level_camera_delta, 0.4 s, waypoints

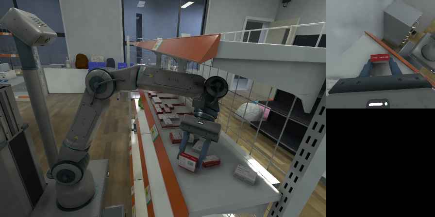R 91 297 354, -33 79 -52, -85 -1 52, 47. Base. Camera 1280, 2 38 93, 100 -5 0

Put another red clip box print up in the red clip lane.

R491468570504435514490 B500500500
